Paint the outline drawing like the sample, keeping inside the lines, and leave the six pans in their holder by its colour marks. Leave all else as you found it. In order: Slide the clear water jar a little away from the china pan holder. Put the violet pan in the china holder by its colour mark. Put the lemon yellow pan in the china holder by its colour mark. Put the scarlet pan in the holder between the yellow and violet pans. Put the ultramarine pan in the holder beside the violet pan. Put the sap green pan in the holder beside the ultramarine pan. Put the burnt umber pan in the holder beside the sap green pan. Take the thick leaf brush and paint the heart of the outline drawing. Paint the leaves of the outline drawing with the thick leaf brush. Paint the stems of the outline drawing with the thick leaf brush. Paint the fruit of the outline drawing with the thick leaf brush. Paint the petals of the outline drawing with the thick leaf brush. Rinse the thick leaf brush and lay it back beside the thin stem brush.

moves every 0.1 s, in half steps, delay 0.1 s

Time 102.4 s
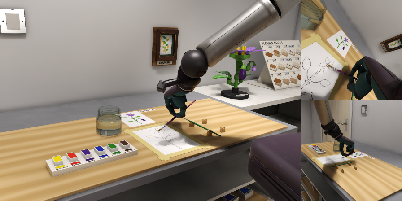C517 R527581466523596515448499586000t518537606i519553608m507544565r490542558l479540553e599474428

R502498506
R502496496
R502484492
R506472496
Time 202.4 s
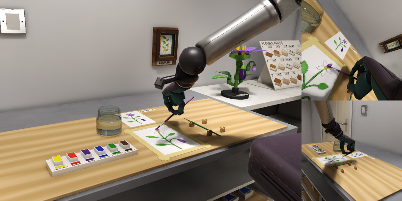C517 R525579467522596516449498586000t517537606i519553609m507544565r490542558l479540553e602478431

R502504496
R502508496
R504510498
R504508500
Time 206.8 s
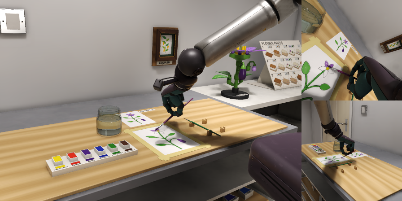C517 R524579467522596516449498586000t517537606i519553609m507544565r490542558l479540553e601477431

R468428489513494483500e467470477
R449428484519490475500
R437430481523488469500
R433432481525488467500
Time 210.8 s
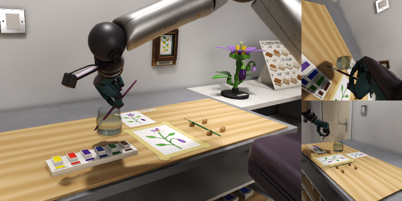C517 R480563421533591525445497583000t517537606i519553609m507544565r490542558l479540553e555480418

R506554456485508519500
R505538476492504510500
hold
R502502496
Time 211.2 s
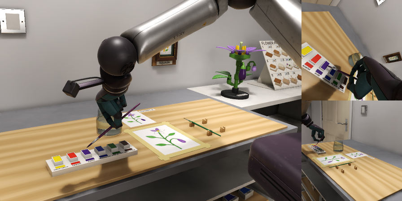C517 R480572413524596516449498586000t517537606i519553609m507544565r490542558l479540553e554483421

hold
hold
R502506500
R502512500
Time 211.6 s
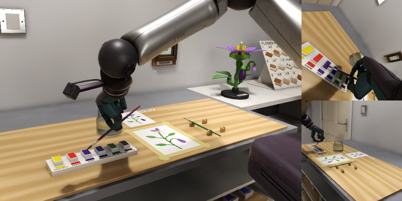C517 R480572413524596516449498586000t517537606i519553609m507544565r490542558l479540553e554483421

R504516500
R504514500
R498508508
R493502516
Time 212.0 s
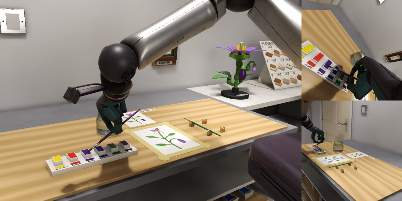C517 R480575413524596516449498586000t517537606i519553609m507544565r490542558l479540553e554485421

R498498506
R508496492
R511490484
R508482490
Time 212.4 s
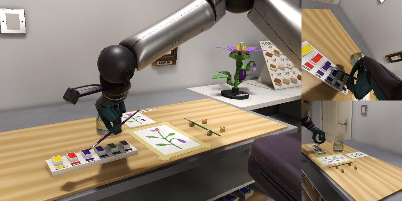C517 R480575414524596516449498586000t517537606i519553609m507544565r490542558l479540553e554484421

R518472505
R537470522
R566476539
R590490554e587470526
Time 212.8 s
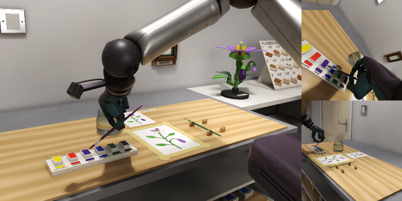C517 R484571416523596516448498586000t517537606i519553609m507544565r490542558l479540553e561480422

R602498562
R603502566
R603502564
R603502564e606474506
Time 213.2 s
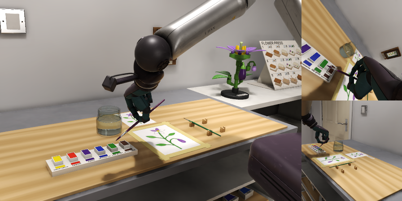C517 R499571426523596516449498586000t517537606i519553609m507544565r490542558l479540553e574476425

R605500564e606476500
R605502564e606478494
R605500564e605478486
R603504564
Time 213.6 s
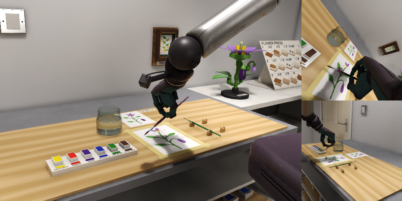C517 R518571438523596516449498586000t517537606i519553609m507544565r490542558l479540553e593471425

R602508562
R594518556
R566532541
R539544524e523528523
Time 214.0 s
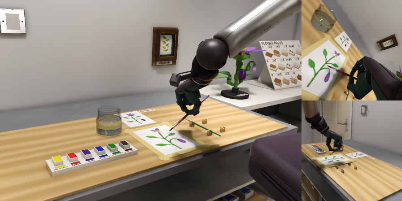C517 R538573450523596516449498586000t517537606i519553609m507544565r490542558l479540553e612468422

R516536509
hold
hold
hold
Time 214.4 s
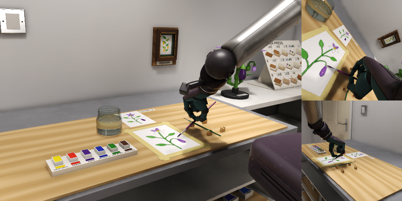C517 R541579452524596516449498586000t517537606i519553609m507544565r490542558l479540553e613472425

hold
R502504498
R502508500
R504512500
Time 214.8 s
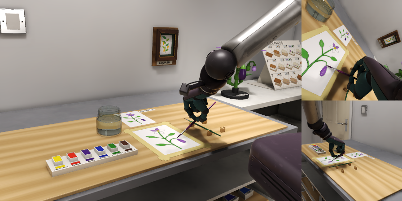C517 R541579452524596516449498586000t517537606i519553609m507544565r490542558l479540553e613472425

R504510500
R504506492
R505502486
R507500480
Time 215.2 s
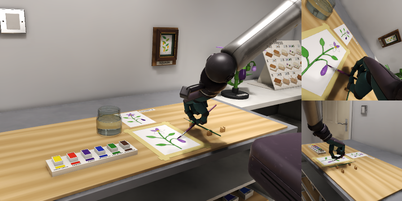C517 R541581452524596516449498586000t517537606i519553609m507544565r490542558l479540553e612473426

R511498476
R513498479
R515498481
R515498485
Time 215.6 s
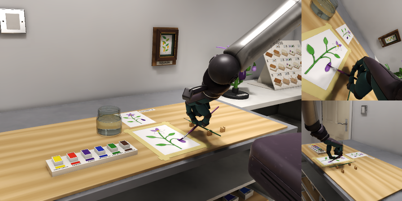C517 R543581448524596516448498586000t517537606i519553609m507544565r490542558l479540553e613472425

R517498487
R518500493
R516500499
R514500507
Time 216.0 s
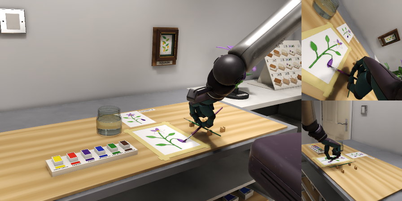C517 R546581447524596516449498586000t517537606i519553609m507544565r490542558l479540553e615471424

R508498510
R501498514
R497498514e506508506
R494498512
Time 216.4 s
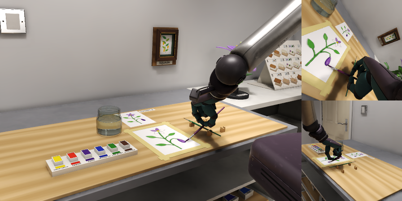C517 R547581449524596516449498586000t517537606i519553609m507544565r490542558l479540553e616471423

R490498512
R488500510
R486500509
R486498509500500502500
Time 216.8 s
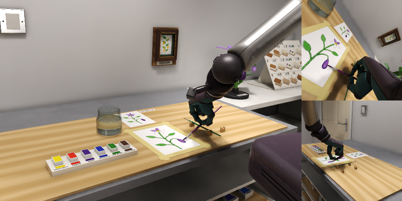C517 R545581451524596516449498586000t517537606i519553609m507544565r490542558l479540553e615472425

R486498507
R488498506
R490498500
R498498490
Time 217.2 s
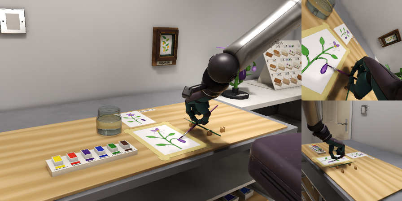C517 R542581453523596516449498586000t517537606i519553609m507544565r490542558l479540553e613473426

R507500480
R513500477
R515498477
R517498479
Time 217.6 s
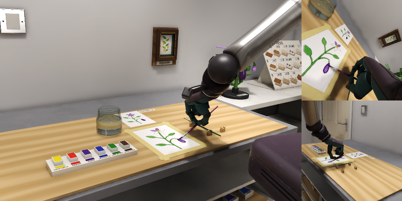C517 R542581450523596516449498586000t517537606i519553609m507544565r490542558l479540553e613472425

R517498483
R516500489
R516500495
R512500504
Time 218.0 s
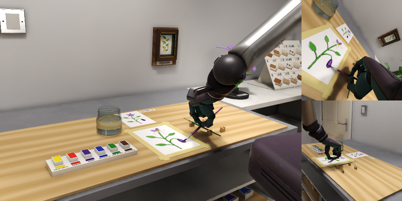C517 R545581447523596516449498586000t517537606i519553609m507544565r490542558l479540553e615471424

R506498512e508506502
R497498516
R489498518
R483498515
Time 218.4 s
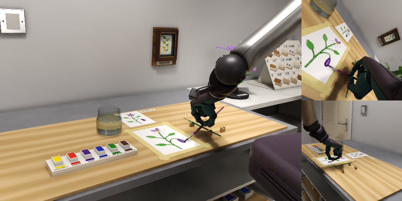C517 R546581449523596516449498586000t517537606i519553609m507544565r490542558l479540553e616472424

R482498511
R484498509
R486500507
R496500498
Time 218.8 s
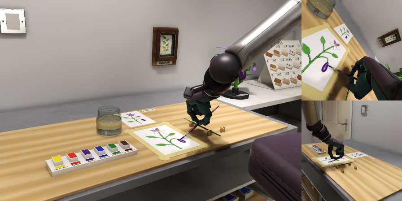C517 R543581452523596516449498586000t517537606i519553609m507544565r490542558l479540553e614472425

R507498486
R515498477
R517498475
R519500477
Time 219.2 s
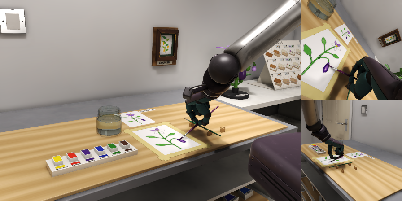C517 R543581450523596516449498586000t517537606i519553609m507544565r490542558l479540553e614472425

R519498483e512498494
R512498496e512502498
R504498512
R493500520
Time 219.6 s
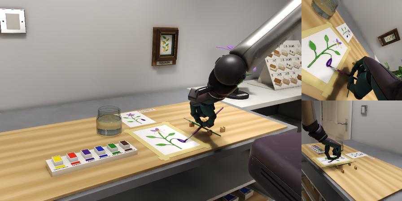C517 R546581448523596516449498586000t517537606i519553609m507544565r490542558l479540553e616471424

R485500517
R481500513
R486498507
R498498496
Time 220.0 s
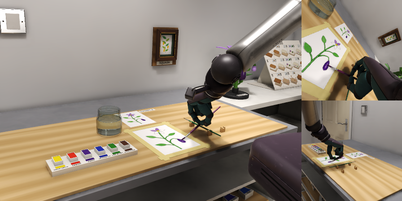C517 R543581451523596516449498586000t517537606i519553609m507544565r490542558l479540553e614473425

R509498482
R519498477
R519498479
R510498494
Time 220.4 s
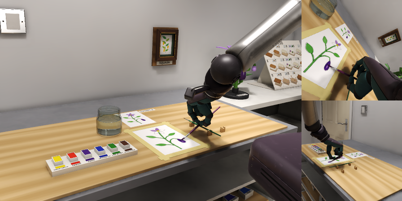C517 R545581449523596516449498586000t517537606i519553609m507544565r490542558l479540553e614471424

R500500508
R489500518
R488500512
R496498498
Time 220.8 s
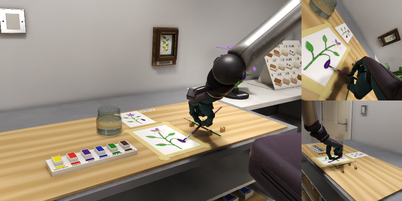C517 R544581450523596516449498586000t517537606i519553609m507544565r490542558l479540553e614472425

R508498488e506502498
hold
R506496496
R500490498
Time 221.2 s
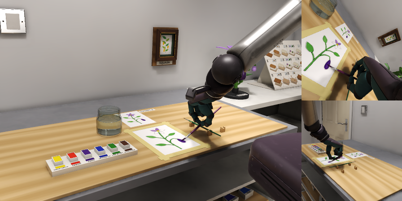C517 R545581449523596516449498586000t517537606i519553609m507544565r490542558l479540553e615472424

R494484500
R477484515
R456488536
R436492555e463526531
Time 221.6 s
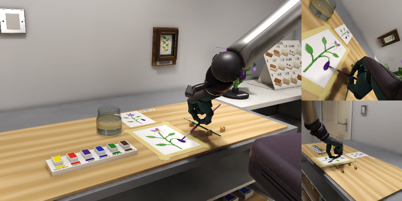C517 R542579451523596516449498586000t517537606i519553609m507544565r490542558l479540553e613471424

R425496565e454536538
R429500561e454536536
R442502552e459532530
R465502531
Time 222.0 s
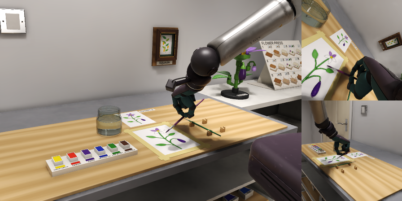C517 R529579462523596515449499586000t517537606i519553609m507544565r490542558l479540553e605477431

hold
hold
hold
R504504500
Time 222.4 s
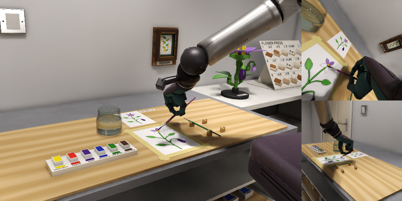C517 R526579465523596516449498586000t517537606i519553609m507544565r490542558l479540553e603478432

R504508500
R504510500
R504508500
R500506502
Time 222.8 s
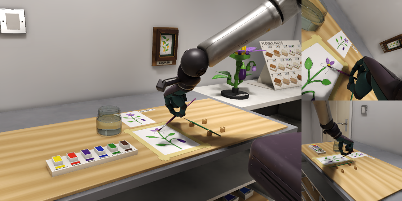C517 R526581465523596516449498586000t517537606i519553609m507544565r490542558l479540553e603479432

R496502502
R490500496
R490498490
R491498484
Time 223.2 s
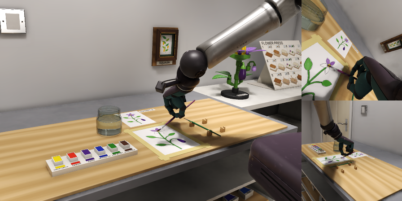C517 R525581465523596516449498586000t517537606i519553609m507544565r490542558l479540553e602480433

R495498482
R499498478
R503498478
R508498490
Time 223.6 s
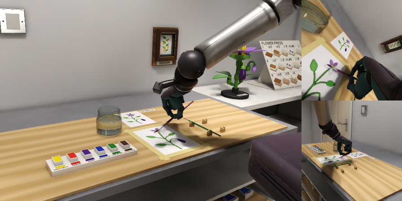C517 R524581462523596516449498586000t517537606i519553609m507544565r490542558l479540553e601479432

R514498505
R515500513
R515498515
R509498516
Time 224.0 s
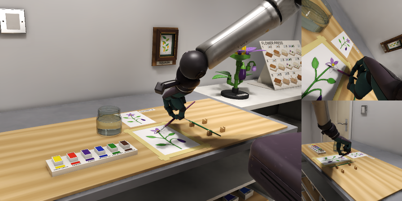C517 R526581463523596516449498586000t517537606i519553609m507544565r490542558l479540553e602479432

R505498516
R496498510
R490498500e494510506
R488498490
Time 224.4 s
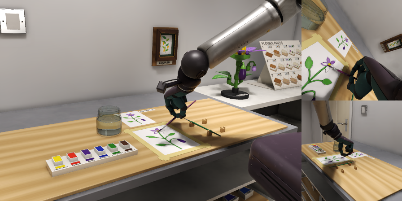C517 R526581465523596516449498586000t517537606i519553609m507544565r490542558l479540553e602479432

R493500484
R497498478
R501498478
R506498490
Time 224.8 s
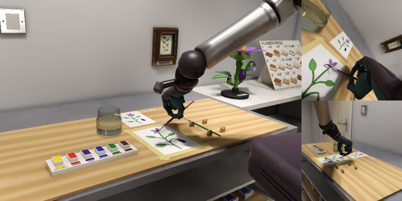C517 R524581463523596516448498586000t517537606i519553609m507544565r490542558l479540553e601480433

R514500507
R515498519
R513498523
R502498510
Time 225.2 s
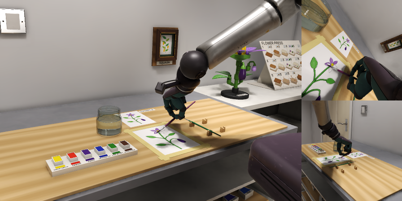C517 R526581464523596516449498586000t517537606i519553609m507544565r490542558l479540553e603479432

R492500496
R489498482
R493498478
R502498488
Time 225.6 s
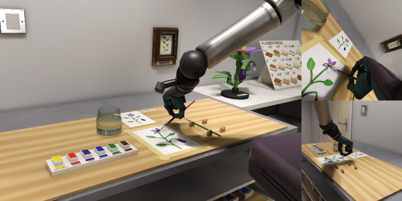C517 R525581463523596516448498586000t517537606i519553609m507544565r490542558l479540553e601479432

R510498506
R511498516
R507498514
R500498498e502506504
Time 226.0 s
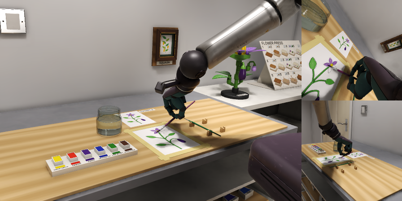C517 R526581464523596516449498586000t517537606i519553609m507544565r490542558l479540553e602479432

R495498486
R496498492
R500498504
R502490510
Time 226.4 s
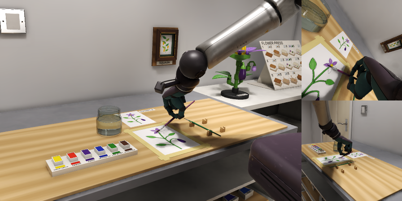C517 R525581463523596516448498586000t517537606i519553609m507544565r490542558l479540553e602480433

R502484504
R508484502
R516490503
R516496503
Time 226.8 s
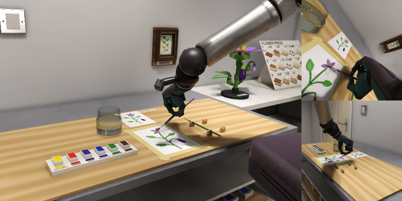C517 R525579465523596516449498586000t517537606i519553609m507544565r490542558l479540553e603478431

hold
hold
hold
R504504500
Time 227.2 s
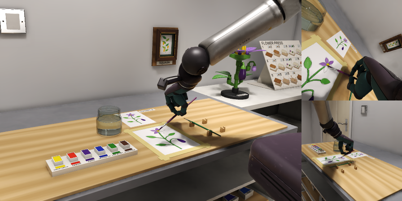C517 R527579465523596516449498586000t517537606i519553609m507544565r490542558l479540553e604478431

R504508500
R504512500
R504510498
R506506492
